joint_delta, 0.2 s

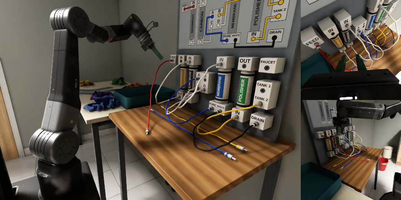R joints -36 25 57 -36 82 68, 617 177 1130, 55 -33 -77, -53 -85 -2, 31. Torso joints 273. Base. Camera 90 -628 1171, 47 83 -29, 87 -50 -1

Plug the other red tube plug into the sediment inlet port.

R511467579490517594500
